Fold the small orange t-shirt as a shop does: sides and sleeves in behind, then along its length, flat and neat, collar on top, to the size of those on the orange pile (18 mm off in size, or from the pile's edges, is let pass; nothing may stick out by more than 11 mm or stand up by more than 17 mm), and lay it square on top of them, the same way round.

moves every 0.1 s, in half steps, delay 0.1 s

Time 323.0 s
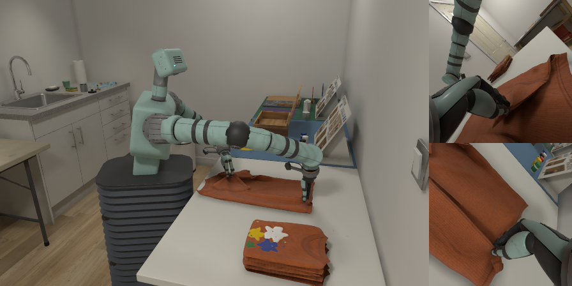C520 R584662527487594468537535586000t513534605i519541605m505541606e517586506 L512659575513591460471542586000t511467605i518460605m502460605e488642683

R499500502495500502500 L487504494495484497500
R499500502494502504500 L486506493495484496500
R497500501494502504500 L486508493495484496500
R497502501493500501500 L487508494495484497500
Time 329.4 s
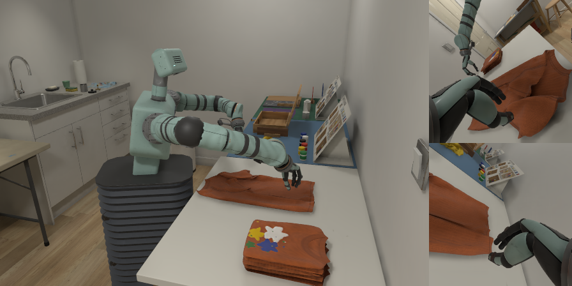C520 R566639511511599505578488561016t513524605i518553606m503554605e480572473 L525639597502599488482512598026t513480604i518442605m504442605e501606695

R455490455509512491500 L513488519502502501500
R455492455509512491500 L513490519503502499500
R453492454508512493500 L512494517503502499500
R456494457506510492500 L511496514
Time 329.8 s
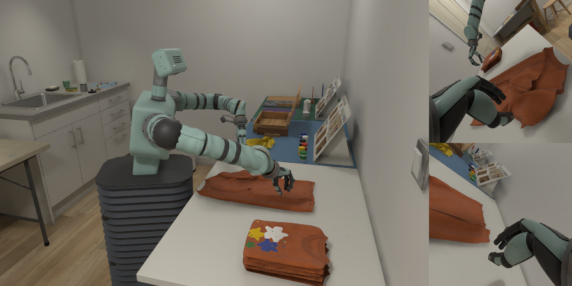C520 R556637500519598511583478552016t513524605i518553606m503554605e466571468 L528637601502600490483510598026t513480604i518442605m504442605e500603697

R472496476504506495500 L507496510502500501500
R490496493
R499498502500500500500
hold
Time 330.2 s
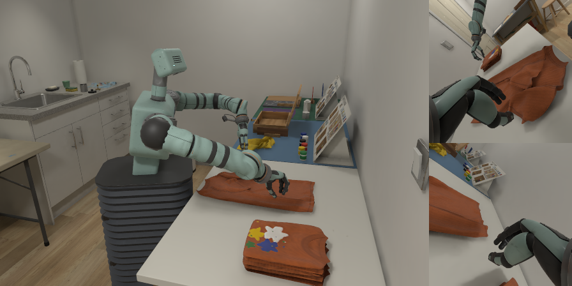C520 R552637495522597513584474548016t513524605i518553606m503554605e458570467 L529637603501600491483509598026t513480604i518442605m504442605e500603697

hold
hold
R497494501
R507496508499498502500t500496500i500505500m500505500 L509500500496496498500t500496500i500504500m500505500
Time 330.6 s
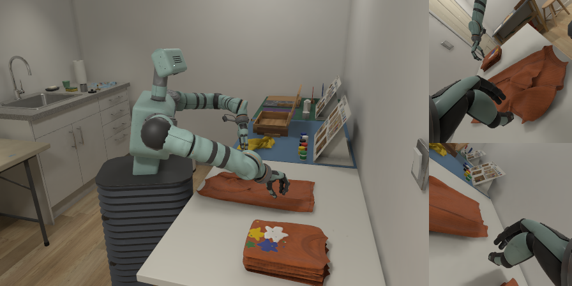C520 R552637496522597513584474548016t513524605i518553606m503554605e458570467 L530637603501600491483509598026t513480604i518442605m504442605e500603697

R523500522496492505500 L529502496493488497500
R534504531492488507500t500496500 L544504492491482496500m500505500
R538504533492486507500 L547504489489480495500t500497500i500504500m500505500
R536504532494486508500 L548506487487478494500m500505500
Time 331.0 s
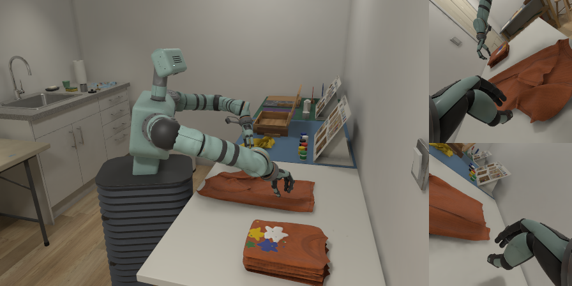C520 R557638500517598510581480554025t512521605i518558606m503558605e464571468 L537638601504599486474514595017t513476604i518446605m504447605e501605696

R534504531494486508500 L548506487488478492500t500497500i500504500m500505500
R535506534492486507500 L549506485488478492500t500497500i500504500m500504500
R535506534492484507500e565504526 L550508484487476494500t500497500i500504500
R536508532492484507500 L552512483487474494500t500497500i500504500
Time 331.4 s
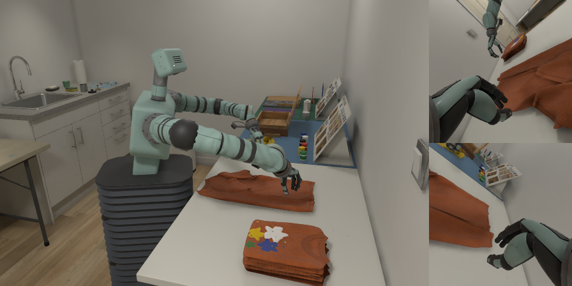C520 R565640507510599507576488564026t512520605i518558606m503559605e477573471 L549640597511597479459524588009t513473604i518450605m504452605e501610693

R536510532491484509500 L553512481486474491500t500497500i500502500
R535512530491484509500 L552512478486474491500t500497500
R533510529491484509500 L551514475486474491500i500502499m500501499
R531512528489484508500 L550514473487476490500t501490497i500507497m500504498
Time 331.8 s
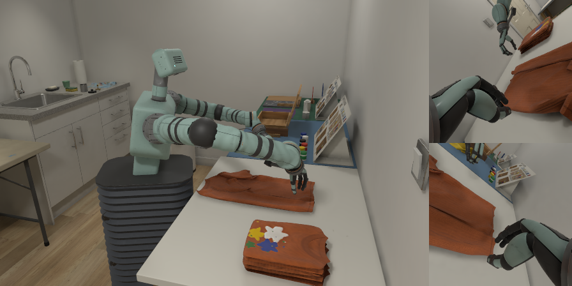C520 R574644513502600502567498574026t512520605i518558606m503559605e490574478 L561644592521594473444534576004t513470604i518453605m504453605e503616687

R529514527489486506500 L550516473488478488500t500499500i500499500m499500500
R528514526489488506500 L550518473489478486500t500494498i500503499m500502499
R526514525489488506500 L548520472491480487500t500494498i499503499
R524516524490488507500 L547520471491482487500t501488495i499508497m500504498
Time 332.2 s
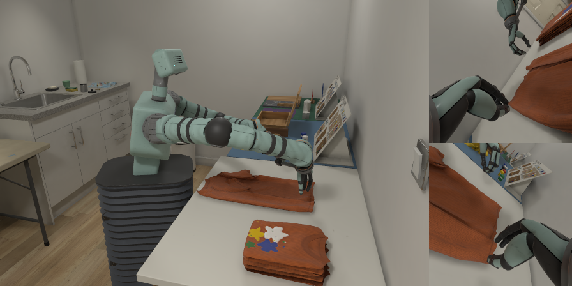C520 R580647519496600493559508580026t512520605i518558606m503559605e501577486 L574648586533589469436545563000t513465603i518456604m504455604e503625676

R521518521490490507500 L546520473491482487500t500504502i500497502m500497502
R520518518489490506500 L543520474490482489500t500503501i500498501m500498501
R518516517489490506500 L539522474490482489500t500504502i500498501m500497501
R516516518490490507500 L539520474491482487500
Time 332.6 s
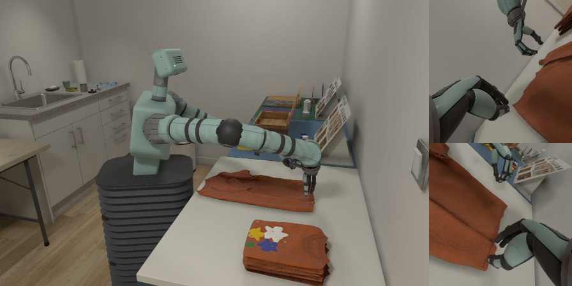C520 R586652523492599485551517584026t512520605i518558606m503559605e510581496 L585653580544584468433554551000t512466604i517454605m504454605e502632663

R515516516491490505500 L538520476493482488500
R514516513489490504500 L535522477492484489500
R512516512489490504500 L533522476492484489500
R507512510494492504500 L521516479495488491500
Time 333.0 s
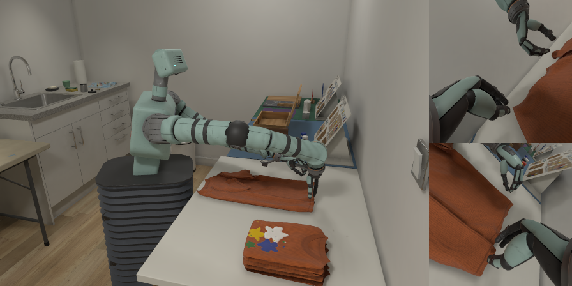C520 R589657525489597477543525586026t512520605i518558606m503559605e516586505 L594659574554578469432562538002t512468605i517453605m503453605e499636647

L505508489
hold
hold
hold
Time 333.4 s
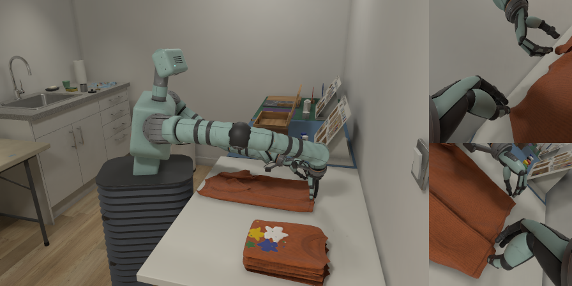C520 R590658526488596475541527587026t512520605i518558606m503559605e519588510 L596661572557576470432565535002t512468605i517453605m503453605e497636638

R496496503
hold
L496494503
L494492504
hold
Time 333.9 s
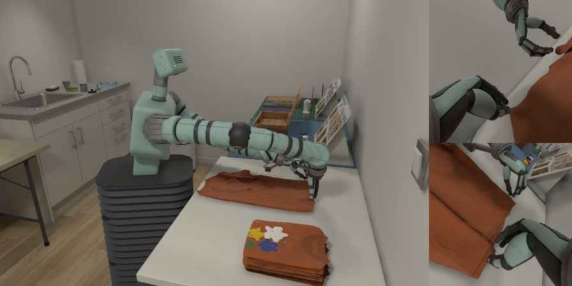C520 R590658526488596475541527587026t512520605i518558606m503559605e519588510 L596660572557576470432565535002t512468605i517453605m503453605e497636638

L496496503
hold
R495498502
R493502506 L499498502e509488500
R492504507498498499500 L499500502e509484500
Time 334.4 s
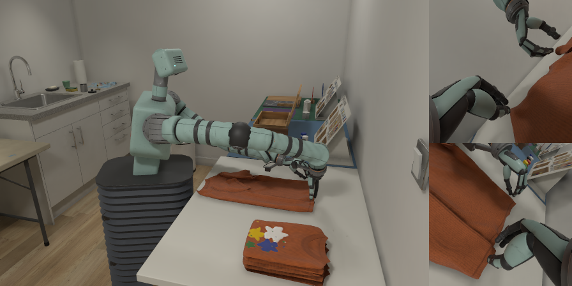C520 R590659526488596475541527587026t512520605i518558606m503559605e519588510 L596660572557576470432565535002t512468605i517453605m503453605e497636638

R489506508497496501500 L499500502e506486496
R489508508497496501500 L499500502
R489510508498496499500 L499502502499500502500
R489510508498494499500 L500502500
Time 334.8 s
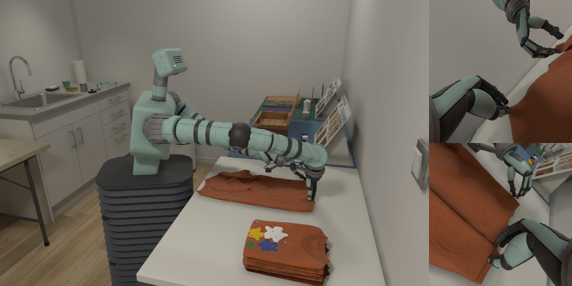C520 R589661527488596474539529587026t512520605i518558606m503559605e519589510 L597662572558576470432565535002t512468605i517453605m503453605e498634638

R490508507500494500500 L500502500
R492508503499496502500 L500502500e507486490
R493506501 L500502500e507484490
R494502499498498499500 L501502503e504486486
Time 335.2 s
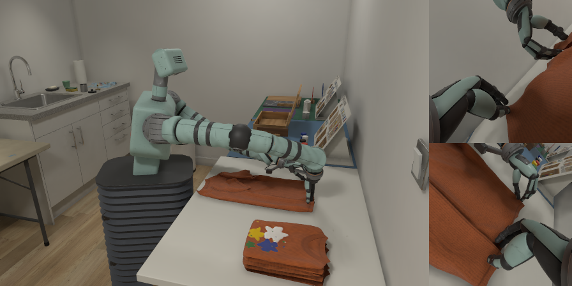C520 R588664528489596473535530589026t512520605i518558606m503559605e519590510 L598663571557577470432564535002t512468605i517453605m503453605e499633637

R495500497 L499500502e502486486
R494500495 L497498501e502488486
R494498495 L497500501e501488487
R494498495
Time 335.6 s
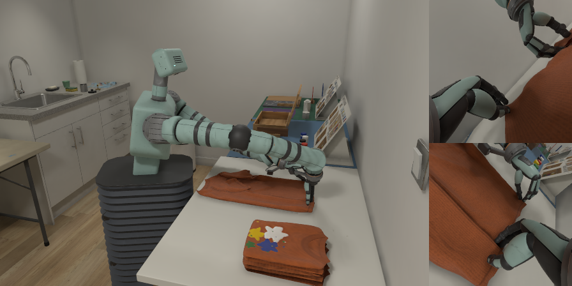C520 R588665527489595472535530589026t512520605i518558606m503559605e518590509 L599665571557577470432564535002t512468605i517453605m503453605e499631635

hold
L496496505
R497494501 Lt501501500
hold
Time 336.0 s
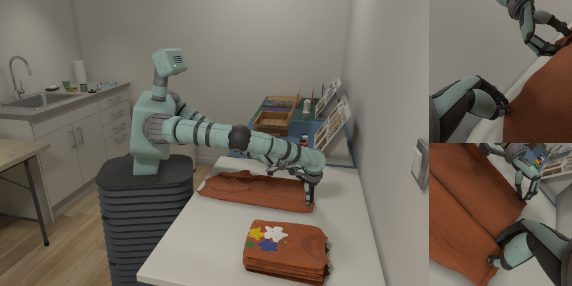C520 R587665526489595472535530589026t512520605i518558606m503559605e518591509 L599665571557577470432564535001t512467604i517453605m503453605e499630634

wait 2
R495496502
L496492505
L493492506
hold
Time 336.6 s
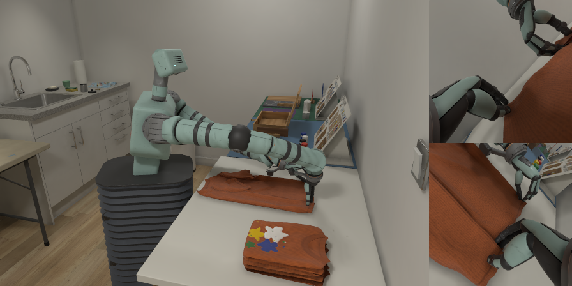C520 R587665526489595472535530589026t512520605i518558606m503559605e518590509 L599665571557577470432564535002t513468604i517453605m503453605e499630634

hold
hold
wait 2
L496498503
L496500503
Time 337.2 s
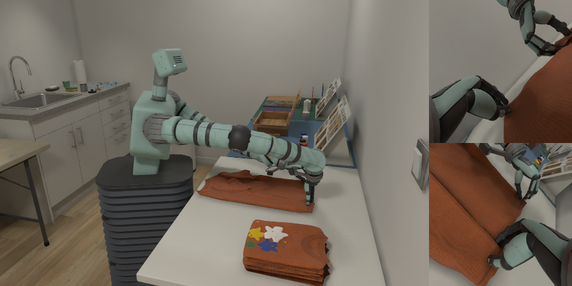C520 R587665526489595472535530589026t512520605i518558606m503559605e518590509 L599665571557577470432564535002t513468604i517453605m503453605e499631635

L494498504
L494498504t499500500
L496500505e503492495
L494502504e504492495
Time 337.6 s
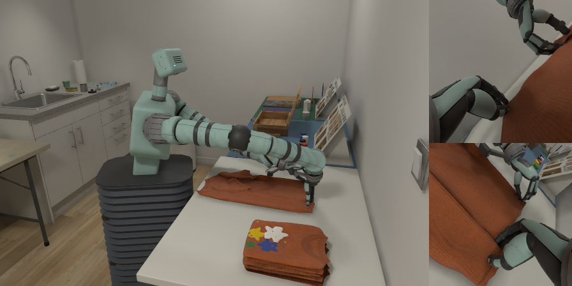C520 R587665526490595472535530589026t512520605i518558606m503559605e518590509 L599666571557577470432564535000t513466604i517453605m503453605e499630633

L494502504t500503501e501494494
L496500503e500496491
L496494503t500506502e501498498
Lt500508502
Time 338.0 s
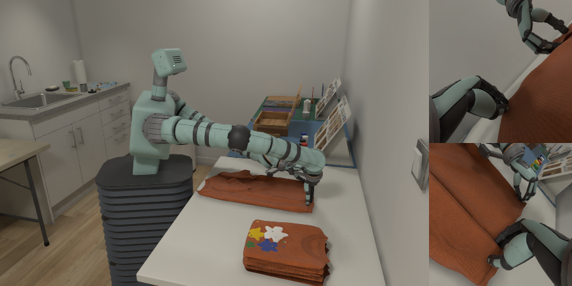C520 R587665526490595472535530589026t512520605i518558606m503559605e518591509 L599667571557577470432564535000t513463603i517453606m503453605e499629633

hold
Lt500508502
Lt500509503
hold
Rt500506500i500494500m500495500 Lt500510503
Lt500511502
Ri500493500m500495500
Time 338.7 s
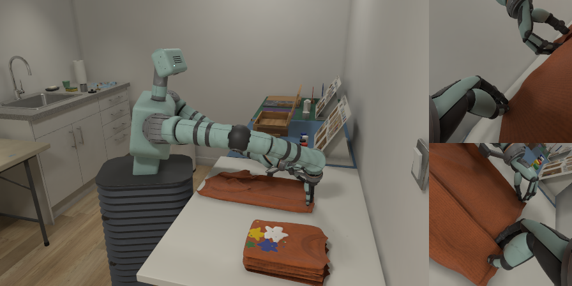C520 R587665526490595472535530589024t513521605i518557606m503558605e518591509 L599666571557577470432564535000t513465604i517453606m503453605e500629633

Rt500505500i500493500m500495500 Lt500512502
Rt500504500i500493500m500495500
Rt500505500i500493500m500494500 Lt500512503
Rt500505500i500493499m500494500 L495498506t500513503
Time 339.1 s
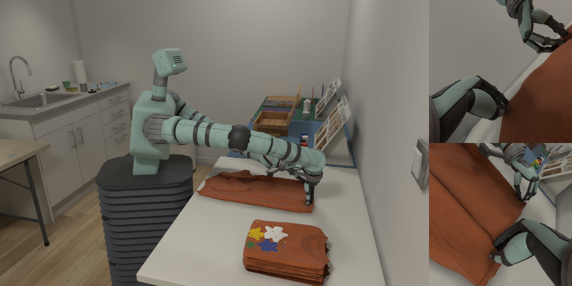C520 R587665526490595472535530589009t513528605i518548606m503551606e518591509 L599666571557577470432564535000t513466604i517453606m503453605e500629633

Rt500505500i500492498m500494500
Rt500505500m500494500
Rt500506500m500494500 Lt500513503
Rt500507500m500494500 Lt500514503
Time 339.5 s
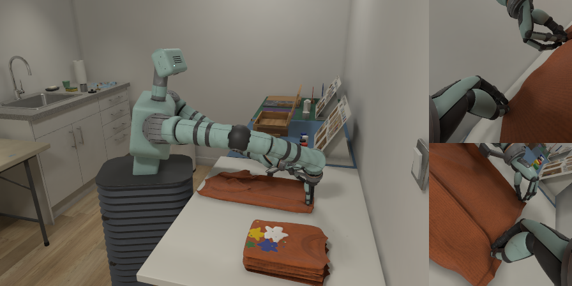C520 R587665526490595472535530589000t512532605i518541605m503544606e518591509 L599666571557577470432564535000t513466604i517453606m503453605e500629633

Rt500507499m500496499
Rt502513495i498493497m501496497 L494498504502498501500
Rt503526490i497485493m501492495 Lt499515502
Rt505533483i496479488m501488493 L495500506500500500500
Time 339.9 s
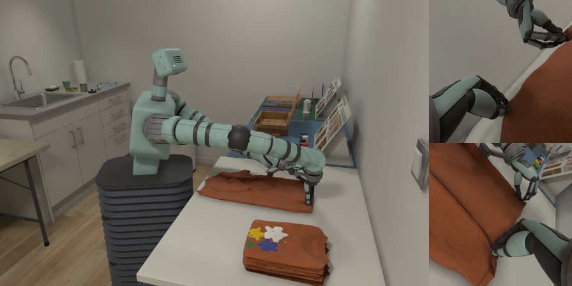C520 R587665526490595472535530589000t512536605i518541605m503540606e518591509 L599666571557577470432564535001t513467604i517453606m503453605e500629633

hold
Lt499515502
hold
hold
Ri496482490
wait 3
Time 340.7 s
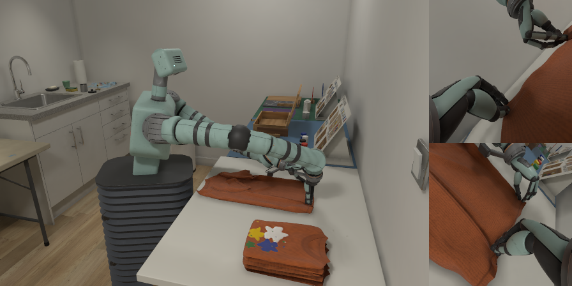C520 R587665526490595472535530589000t511541604i518538604m504539605e518591509 L599666571557577470432564535002t513468604i517453606m503453605e500629633

Lt499514503
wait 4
R497496501503500499500t505526487i497485491m501491495
R496494498505500498500t503509495i499497497m500503499 Lt499513503
R495492497505500498500t502489500i501515502m500511499
R495494497506500496500t502481501i501523502m500519500
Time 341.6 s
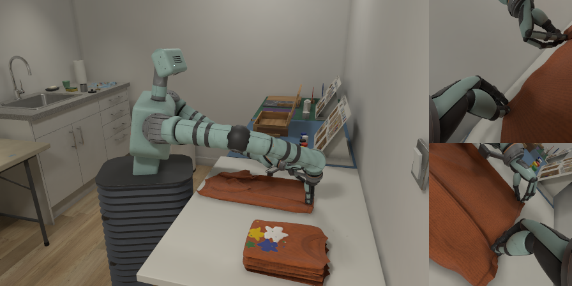C520 R587665526490596474535528589000t511541604i518538604m503540605e518591508 L599666571557577470432564535002t513468604i517453606m503453605e500629633

R497496496508500497500t502482501i500518501
R497496496511500496500t501484501i499510500m500511501
R495496496511500496500t500491500
R495496496511500496500
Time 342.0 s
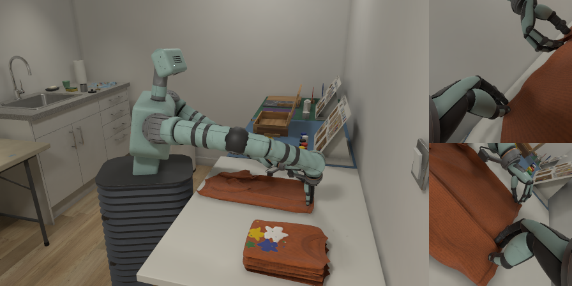C520 R587664525493598481536520591024t513522604i518559605m503559605e516591505 L599666571557577470432564535002t513468605i517453606m503453605e500629633

R495498496511500496500
R495500497511500496500
R495502497508500497500 Lt499513502
R495504497506500496500
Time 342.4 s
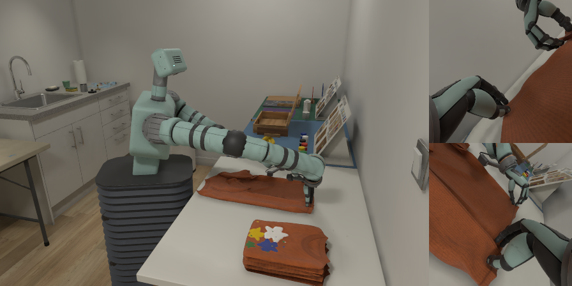C520 R586664524496599489536512592028t513519604i518560605m503560605e514593501 L599666571557577470432564535002t513468605i517453606m503453605e500629633

R496502498506500496500
R498502499505500498500
Lt499513502
hold
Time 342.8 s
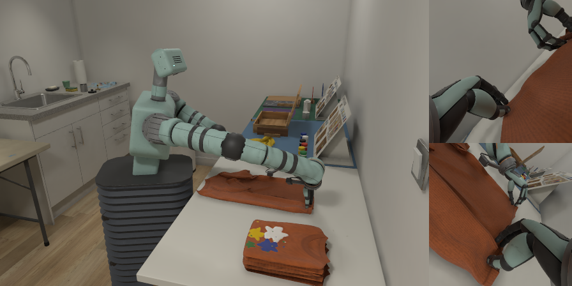C520 R586666523498600493536507593028t513519604i518560605m503560606e513594500 L599666571557577470432564535002t513467605i517453606m503453605e500629633

hold
Rt500505500i500495500m500494500 Lt499513502
hold
Rt500505500i500494500m500494500
Rt500504500i500494500m500494500 Lt499513502
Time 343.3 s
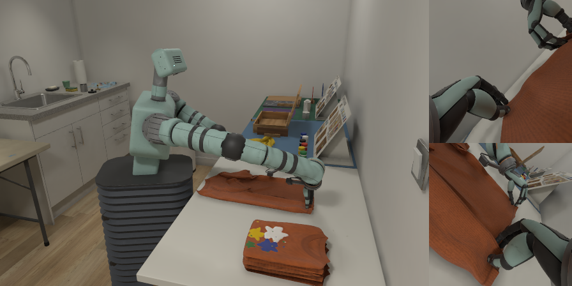C520 R586666523498600493536507593022t513522604i518556606m503556606e513594500 L599666571557577470432564535002t513468604i517453606m503453605e500629633

Rt500504500i500494500m500494500
Rt500504500i500494500m500494500
Rt500504500i500494500m500494500
Rt499504500i500494500m500494500
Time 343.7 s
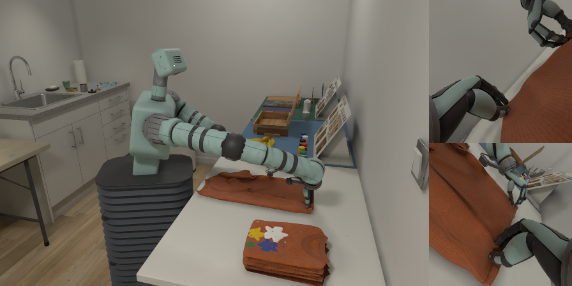C520 R586666523498600493536507593010t513526604i518549606m503549606e513594500 L599666571557577470432564535002t513468604i517453606m503453605e500629633

Rt499505500i500493499m500494499
Rt500505500i500493498m500494499
Rt500505500i500494498m500494499
Rt500506500 Lt499512502
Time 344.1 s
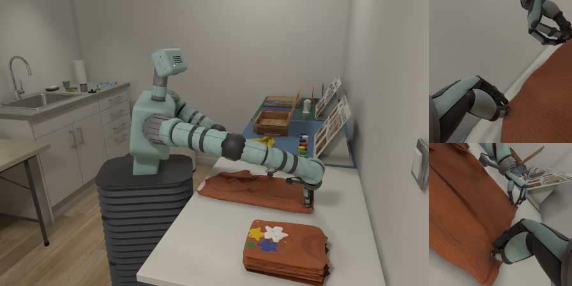C520 R586666523498600493536507593000t513531605i518542605m503542605e513594500 L599666571557577470432564535002t513468604i517453606m503453605e500629633

Rt500507500i499496499m501497500
Rt501514495i498493497m501495497
Rt503525489i497485493m502491495
Rt504534482i496478489m502488493
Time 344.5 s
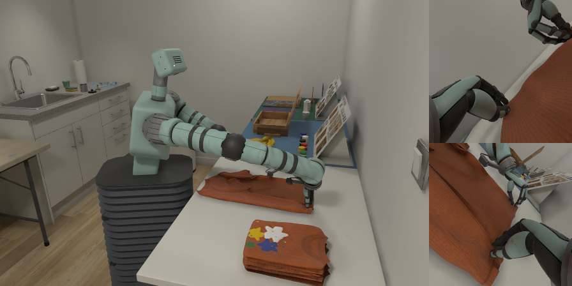C520 R586666523498600493536507593000t513532606i519543606m503540606e513594500 L599666571557577470432564535002t513468604i517453606m503453605e500629633

Ri497479489
Rt504532483
Lt499511503
hold
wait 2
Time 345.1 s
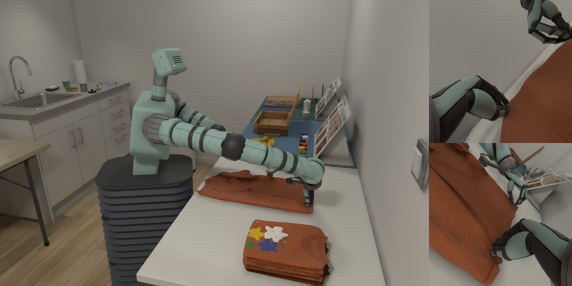C520 R586666523498600493536507593000t513533605i518541605m502539606e513594500 L599666571557577470432564535001t513467604i517453606m503453605e500629633

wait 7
Lt498512503
hold
Lt498512502
R497498501
R497492501503500499500
R496482500505500498500
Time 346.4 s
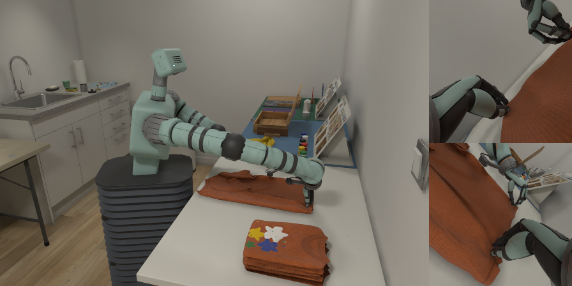C520 R586666523498600493536507593000t513533605i518541605m502539606e513594500 L599666571557577470432564535001t513467605i517453606m503453605e500629633

R493474497505500498500
R494472493505500498500
R494472493505500498500 Lt499512502
R493472492505500498500
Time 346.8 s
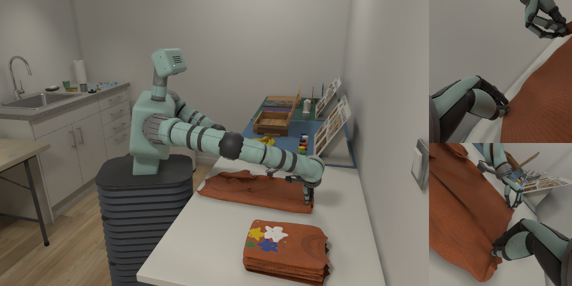C520 R586661522499600497536503593000t513533605i518541605m502539606e512592497 L599666571557577470432564535001t513467604i517453606m503453605e500629633

R491472491508500497500
R489472486511500496500
R488474483512500497500
R487474485512500497500
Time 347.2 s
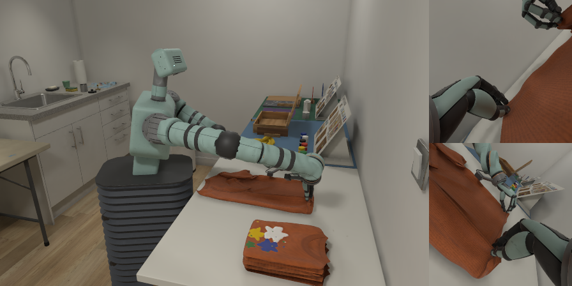C520 R584656520501600503536497593000t513533605i518541605m502539606e508590492 L599666571557577470432564535001t513467604i517453606m503453605e500629633

R488476483511500496500
R488478483509500495500
R486482482511500496500
R486482482511500496500
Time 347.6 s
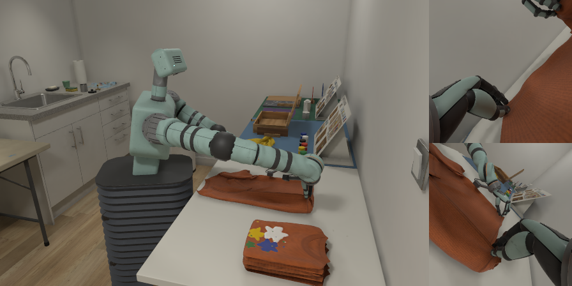C520 R582651516504599511536488592000t513533605i518541605m502539606e505589488 L599666571557577470432564535001t513467604i517453606m503453605e500629633

R491486487506500496500
R494492495503500499500
hold
hold
